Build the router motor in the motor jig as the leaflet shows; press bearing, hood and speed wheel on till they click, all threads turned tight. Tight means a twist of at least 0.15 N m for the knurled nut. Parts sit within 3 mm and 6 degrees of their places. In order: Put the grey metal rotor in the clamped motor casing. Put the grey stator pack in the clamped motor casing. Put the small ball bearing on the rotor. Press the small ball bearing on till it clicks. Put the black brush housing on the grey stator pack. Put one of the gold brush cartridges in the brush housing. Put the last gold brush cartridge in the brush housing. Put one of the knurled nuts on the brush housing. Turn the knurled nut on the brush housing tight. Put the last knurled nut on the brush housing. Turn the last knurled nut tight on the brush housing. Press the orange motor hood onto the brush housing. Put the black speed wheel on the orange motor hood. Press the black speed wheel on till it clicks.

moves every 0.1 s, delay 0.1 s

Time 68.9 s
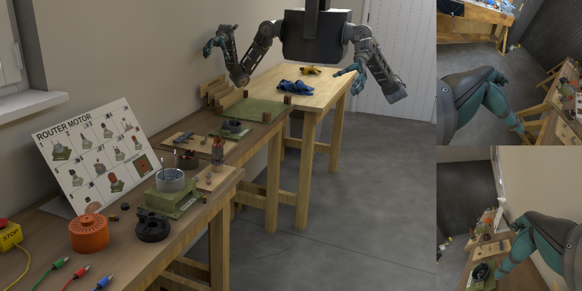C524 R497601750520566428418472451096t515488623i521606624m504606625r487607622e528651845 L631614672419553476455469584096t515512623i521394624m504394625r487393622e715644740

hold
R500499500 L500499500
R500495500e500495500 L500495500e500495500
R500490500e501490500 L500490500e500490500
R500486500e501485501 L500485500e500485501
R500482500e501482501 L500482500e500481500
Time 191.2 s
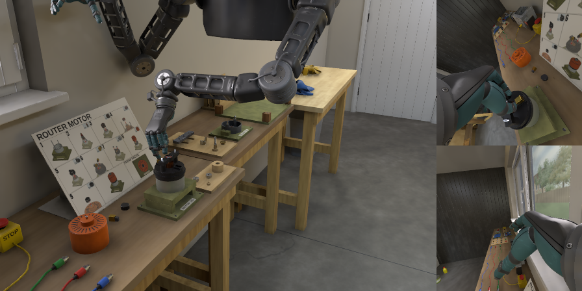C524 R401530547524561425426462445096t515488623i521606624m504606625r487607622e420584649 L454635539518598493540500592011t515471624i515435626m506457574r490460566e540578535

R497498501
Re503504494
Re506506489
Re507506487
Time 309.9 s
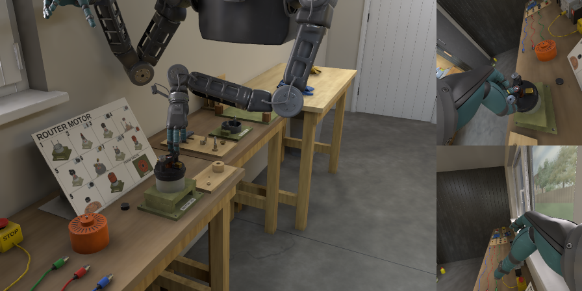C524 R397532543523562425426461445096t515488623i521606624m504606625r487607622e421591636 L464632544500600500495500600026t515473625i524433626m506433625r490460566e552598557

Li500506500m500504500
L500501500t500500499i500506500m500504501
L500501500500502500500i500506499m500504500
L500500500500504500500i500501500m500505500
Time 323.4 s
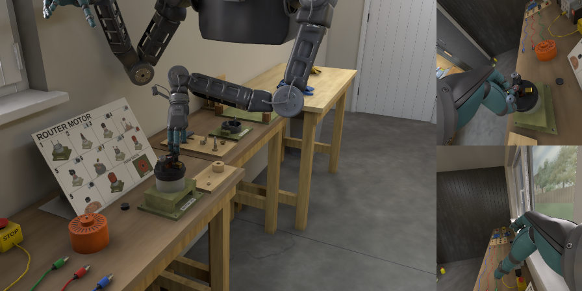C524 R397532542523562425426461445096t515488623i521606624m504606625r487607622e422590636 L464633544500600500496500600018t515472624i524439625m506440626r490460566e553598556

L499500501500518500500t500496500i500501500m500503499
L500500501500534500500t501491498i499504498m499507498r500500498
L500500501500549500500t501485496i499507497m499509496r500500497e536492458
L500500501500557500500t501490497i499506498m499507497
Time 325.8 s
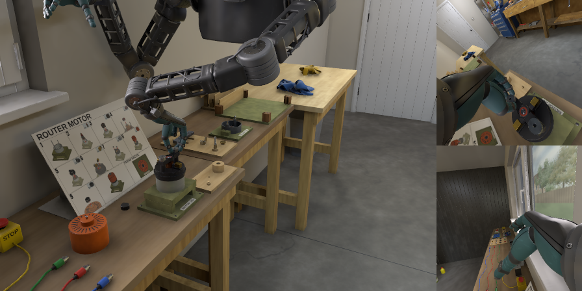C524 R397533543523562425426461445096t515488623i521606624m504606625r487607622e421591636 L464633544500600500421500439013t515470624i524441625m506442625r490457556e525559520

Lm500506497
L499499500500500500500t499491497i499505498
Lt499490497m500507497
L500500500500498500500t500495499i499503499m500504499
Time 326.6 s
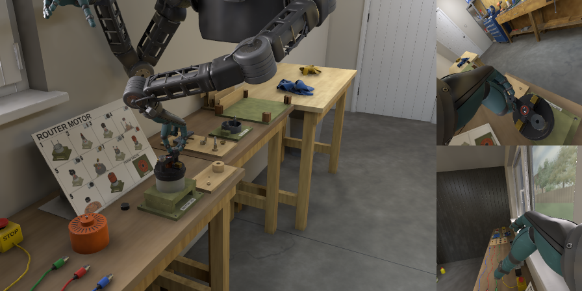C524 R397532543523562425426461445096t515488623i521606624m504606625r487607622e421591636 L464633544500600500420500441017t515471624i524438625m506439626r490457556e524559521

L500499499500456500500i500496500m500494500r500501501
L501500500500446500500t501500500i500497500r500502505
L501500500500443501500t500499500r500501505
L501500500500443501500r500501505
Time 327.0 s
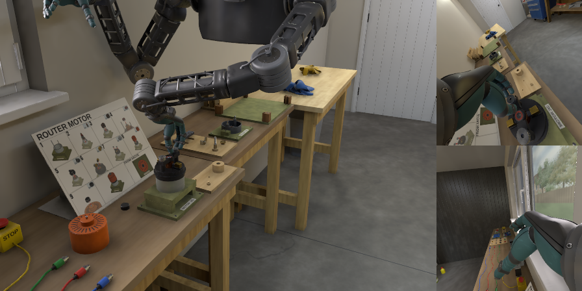C524 R397532542523562425426461445096t515488623i521606624m504606625r487607622e421591636 L464632544500600499465500406026t515474624i524434625m506433626r490458557e537564515

L501500500501442500500r500501505e555512488
L500500501501444501500r500501505
L500500501501448501500e547517502
L500500501500450501500e541522510
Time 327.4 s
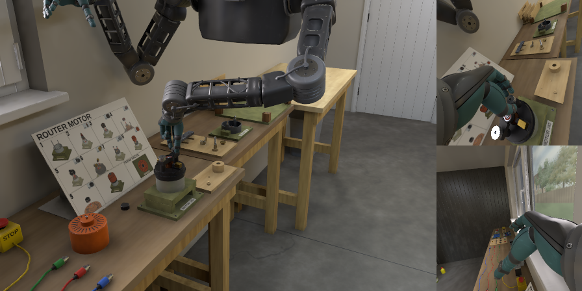C524 R397532542523562425426461445096t515488623i521606624m504606625r487607622e422590637 L464632544501600499546499411026t515474624i524433625m506433626r490459564e559569510

L500500501500451501500
L500499501500451501500
L500500501501450500500
L500500501500449500500e513534539
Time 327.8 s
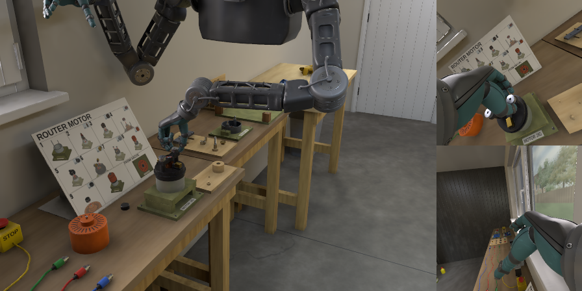C524 R397532542523562425426461445096t515488623i521606624m504606625r487607622e421591636 L464632544500600500593500464026t515473624i524433625m506433626r490459566e573578515

L499501500500446500500
L500501500500443500500
L500500500499442500500e482529553
L500500500499442500500e471520546
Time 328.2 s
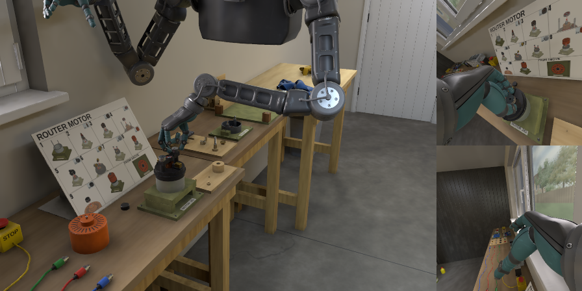C524 R397532543523562425426461445096t515488623i521606624m504606625r487607622e421591636 L464633544500600501592499540026t515473624i524433625m506433626r490459566e576592534

L499500500499442500500
L500500500500442499500e458509546
L500500502500451499500
L500500501499463499500e467498518
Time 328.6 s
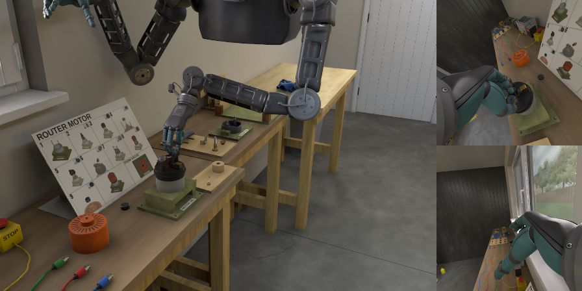C524 R397533543523562425426461445096t515488623i521606624m504606625r487607622e421590636 L464633544499600501530500595026t515473624i524433625m506433626r490459566e562599553

L500501502500478499500
L500500500e490497498
L500500501500499499500
hold
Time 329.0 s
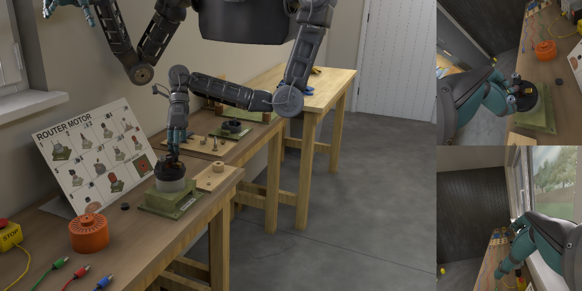C524 R397532543523562425426461445096t515488623i521606624m504606625r487607622e421591636 L464633544499600500495500600026t515473624i524433625m506433626r490459566e553598558

hold
hold
L501501500t500496500i500504500m500506499
L501502500e500499494
L500502500i500505500m500506499e500499493
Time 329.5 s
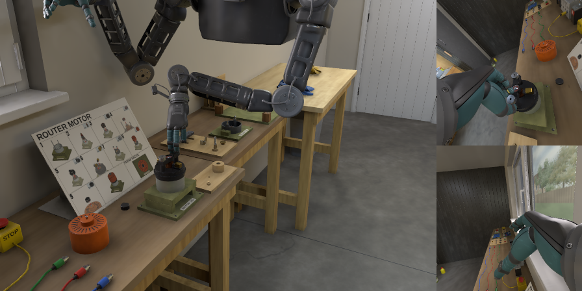C524 R397532542523562425426461445096t515488623i521606624m504606625r487607622e421591636 L464633544500600500495500600024t515473624i524434625m506434626r490459566e553598558

Lt500497500i500505500m500504500
L500500500500502500500t500501500i500505500m500504500
L500500500500504500500i500505500m500499500
L500501500500510500500t501494499i499502499m500502499
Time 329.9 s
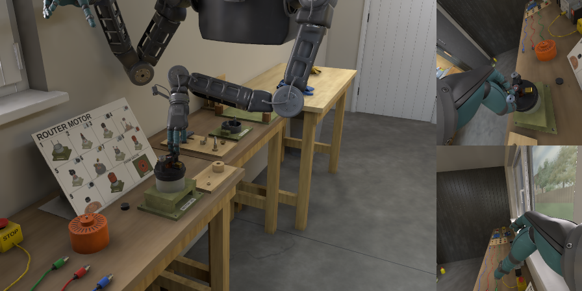C524 R397532542523562425426461445096t515488623i521606624m504606625r487607622e421591636 L464633544500600500496500600017t515471624i524439626m506440625r490459566e553598556

L500501501500518500500t501486496i498504498m500504498r500500497
L500500500500533500500
L500500500500547500500t501489497i499505498r500500497e534492459
L500500500500554500500t501489497i499506498m499506498r500500497
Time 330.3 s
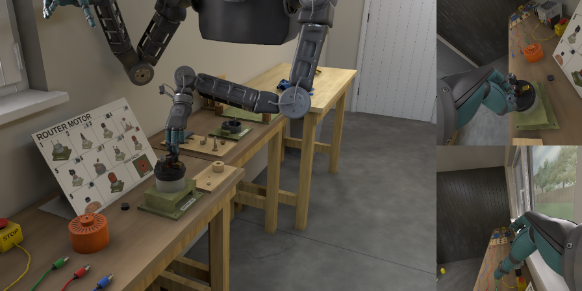C524 R397532543523562425426461445096t515488623i521606624m504606625r487607622e421591636 L464633544500600500524500597015t515469624i523439625m506439625r490459564e559598550

L500500501500555500500t501487497i499507498
L500500501500555500500t500485495i499508497m500507497r500500497e527474452
L500500501501555500500m500507497r500500497
L500500501501555500500
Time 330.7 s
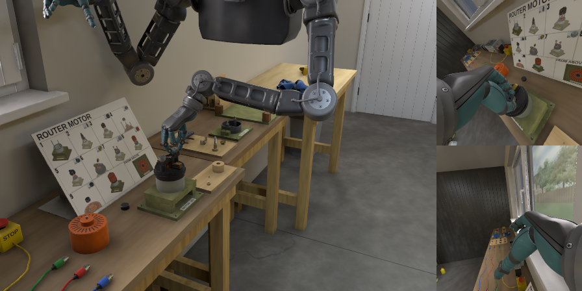C524 R397532542523562425426461445096t515488623i521606624m504606625r487607622e421591636 L464633544500600499586500551014t515468624i524439625m506440625r490459560e573590530

L501500501501555500500t501486496r500499497
L501500501501551500500
L500500501501546500500
L500500501501541500500r500499499
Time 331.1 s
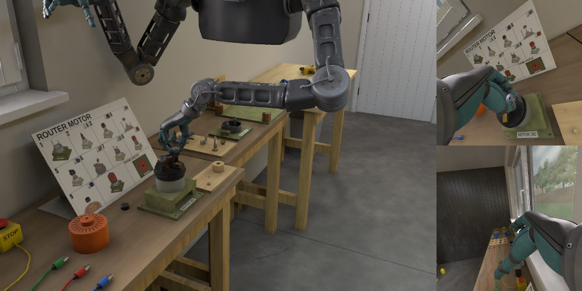C524 R397532542523562425426461445096t515488623i521606624m504606625r487607622e422591636 L464633544500600499597500475014t515468624i524439625m506440625r490458557e573575512

L500500502501534500500
L500499502501523500500
L501499502501511499500t497486495r500499500
hold
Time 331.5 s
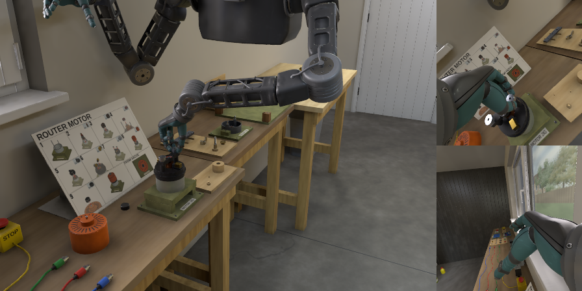C524 R397532542523562425426461445096t515488623i521606624m504606625r487607622e422591636 L464633544499600500574500433013t517468624i524440625m506441624r490458556e566567507

L501500502500501500500
hold
hold
L501500502500508499500t497478491i498511496m500510495
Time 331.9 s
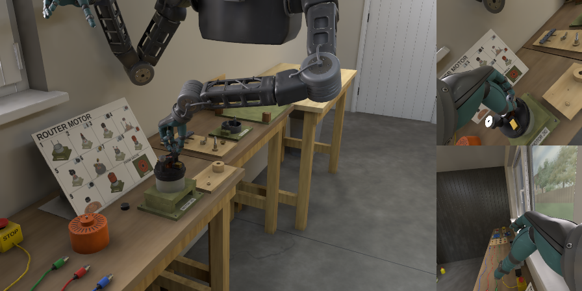C524 R397532542523562425426461445096t515488623i521606624m504606625r487607622e421590636 L464633544499600500572500430013t517468624i524440625m505441625r490457556e565567507

L501500502500515499500t498472489i497514495m500513494
L500500502500519500500t498472488m500513493
L500499501500518500500
L500499501500512500500i498514495
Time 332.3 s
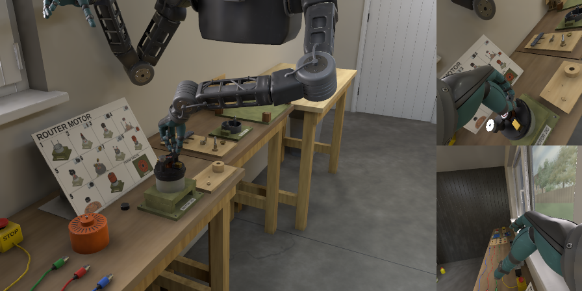C524 R397532542523562425426461445096t515488623i521606624m504606625r487607622e422590636 L464633544500600500559500419012t516468624i523440625m506441624r490457556e562566507

hold
hold
L501500502500506499500
L501500501500512499500
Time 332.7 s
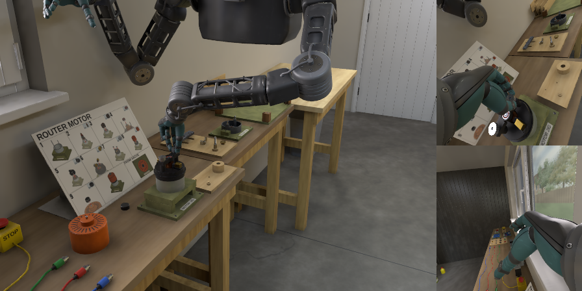C524 R397532542523562425426461445096t515488623i521606624m504606625r487607622e422590636 L464633544499600500550500413012t517467624i524440625m506441624r490457556e559566507

L501500501500514500500
L501500501500513500500t497472488e488496501
L501500501500509500500
hold
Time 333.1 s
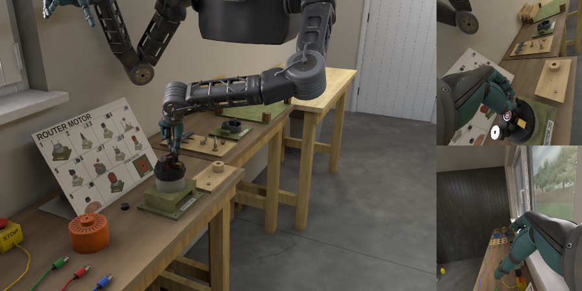C524 R397532542523562425426461445096t515488623i521606624m504606625r487607622e422590636 L464633544500600500534500406012t517467624i524440625m506441624r490457556e555565508

hold
Lt496472488m500512494
L501500502500501499500
L501500501500506499500
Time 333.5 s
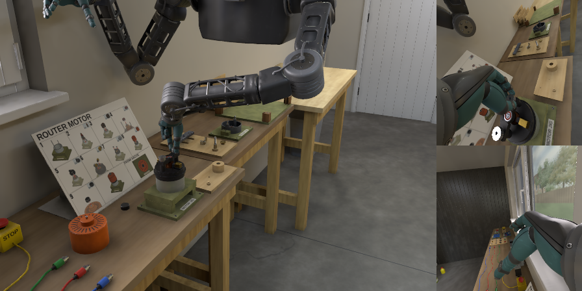C524 R397532542523562425426461445096t515488623i521606624m504606625r487607622e422590637 L464633544499600500531500405012t516467624i524440625m506441624r490457556e554565508

L501500501500512500500
L501500501500515500500
L501500501500514499500
L501500501499509499500t495472487
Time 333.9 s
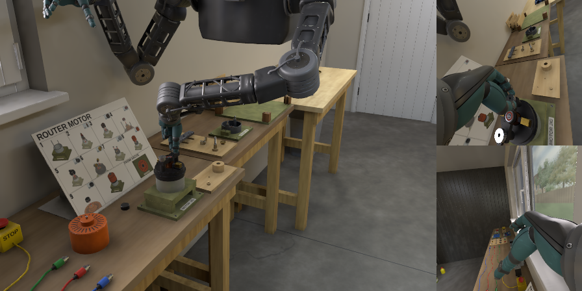C524 R397532542523562425426461445096t515488623i521606624m504606625r487607622e422590637 L464633544499600501518501402012t516467624i524440625m506441624r490457556e551564509

hold
L501500501500501500500
hold
hold
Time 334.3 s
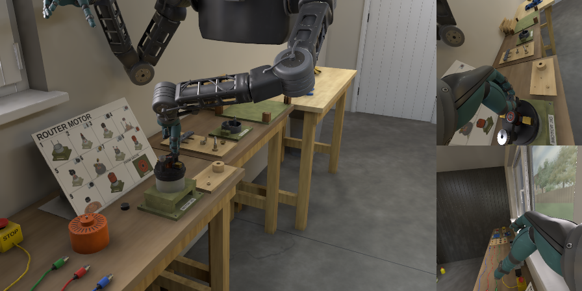C524 R397532542523562425426461445096t515488623i521606624m504606625r487607622e422590637 L464633544500600500511500401012t516467624i524440625m506441624r490457556e548564509

L501500501500506500500
L501500501500512500500t495473488
L501500501499515499500
L501500501499514499500
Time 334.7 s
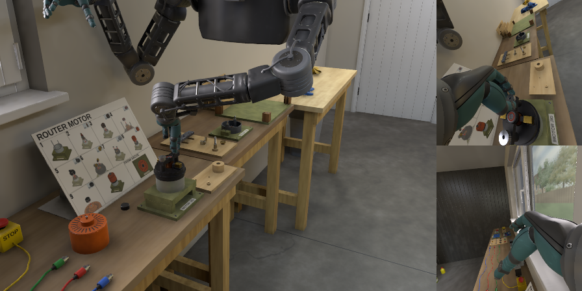C524 R397532542523562425426461445096t515488623i521606624m504606625r487607622e422590637 L464633544499600501503501400012t516468624i524440625m506441624r490457556e547564510

L501500501500509500500
L501500501500504500500
hold
Lt494472488m500511495
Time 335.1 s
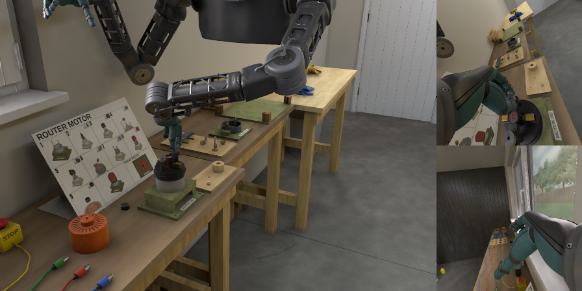C524 R397532542523562425426461445096t515488623i521606624m504606625r487607622e422590637 L464633544499600500490500400012t516468624i524440625m506442624r490457556e543563511

L501500501500502500500
L501500501500507500500
L501500501500512499500
L501500501499514499500
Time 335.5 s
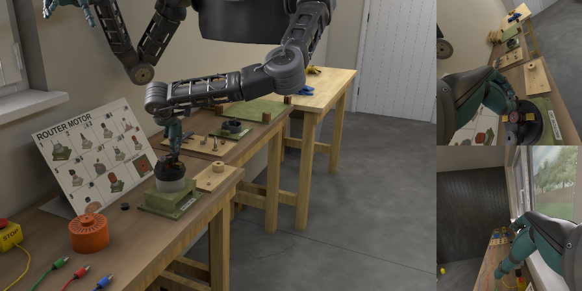C524 R397532542523562425426461445096t515488623i521606624m504606625r487607622e422590637 L464633544499600501487500401012t516468624i524440625m506442624r490457556e542563511

L501500501499514500500
L502500500499510500500
Lt515479492i497516494m499511495e496496499
L501500495t514489496
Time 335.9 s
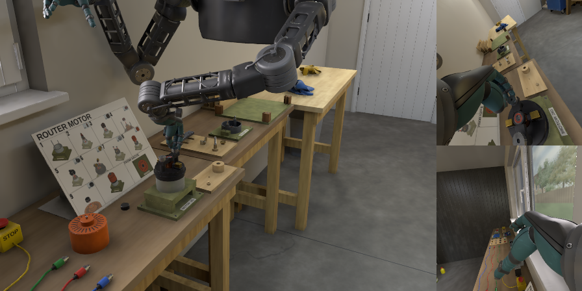C524 R397533543523562425426461445096t515488623i521606624m504606625r487607622e422590637 L464633546499600501469501405000t503450616i523444624m506446623r490457556e537562513

Lt513489496i497514495
Lt513489496m500513494
Lt512497500i498507497m500508496r500501502
Lt510514506i500495500m500496499r500501505
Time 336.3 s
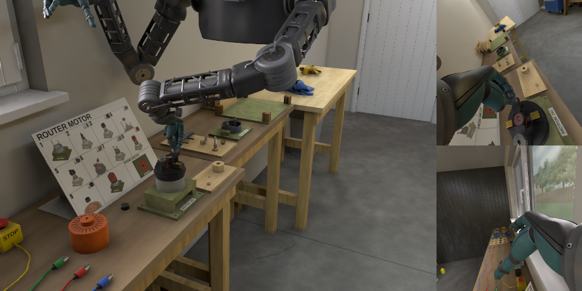C524 R397533543523562425426461445096t515488623i521606624m504606625r487607622e422590636 L464633546499600501468500405000t505448617i523445625m506444625r490457556e537561513

Lt508526508i501487501m500488500r500503509
L501501494499499499500t508529508i501486501m500489500
Lt510533508r500501505
Lt512536507i500496500
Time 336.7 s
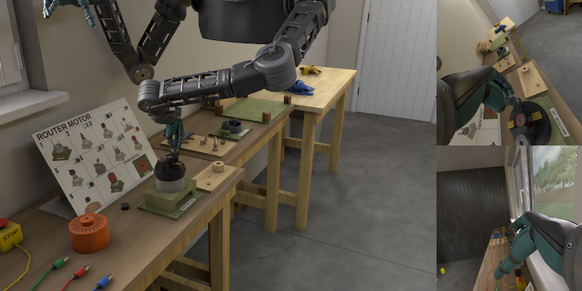C524 R397533543523562425426461445096t515488623i521606624m504606625r487607622e422590637 L463632547499600501468501405004t507452618i524434625m506434625r490460564e537561513

Lt515539507
Lt516542506
Lt517544505i500501500
Lt518546504
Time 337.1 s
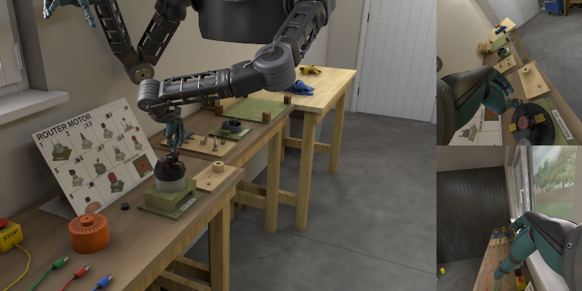C524 R397533543523562425426461445096t515488623i521606624m504606625r487607622e422590637 L463632548499600502468502405012t510458619i524430625m506431625r490460566e536561513

Lt519547503
Lt520546502
L504501480t517545502
L504498479t519545502
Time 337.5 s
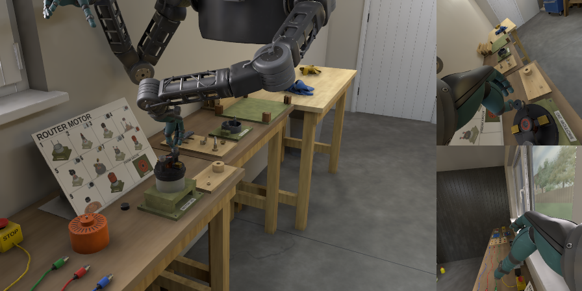C524 R397533543523562425426461445096t515488623i521606624m504606625r487607622e422590637 L463632550499600503467502406017t513463621i524431625m506431625r490460566e536561514

L504495478t517545502
L506497485t514532498
L500496502t491485501
Lt488472501
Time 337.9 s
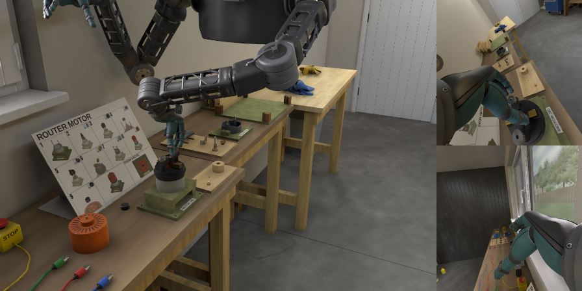C524 R397533542523562425426461445096t515488623i521606624m504606625r487607622e421591636 L464630544500600500469500405060t529506623i524431625m506431625r490460566e538560512

Lt489474501
Lt495486499
hold
hold
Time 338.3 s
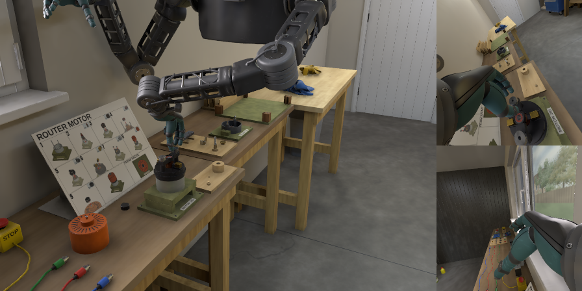C524 R397532542523562425426461445096t515488623i521606624m504606625r487607622e422590636 L464629544500600500469500405032t516478625i524431625m506431625r490460566e538560512

L500500500500498500500
L500500500500495500500
L501500500500489500500
L500500501500481501500
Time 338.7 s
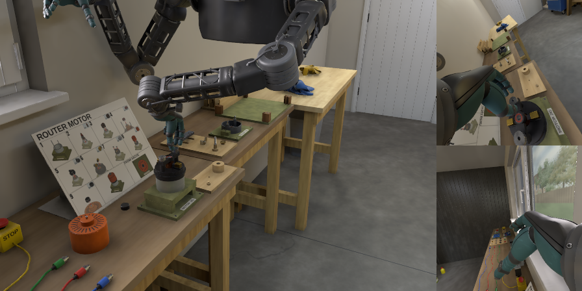C524 R397532542523562425426461445096t515488623i521606624m504606625r487607622e422590636 L464630544500600500472500404030t515476624i524431625m506431625r490460566e538560512

L500500500500465501500e533506488
L500500500500451500500
L502500500501447500500
L501500501501449501500
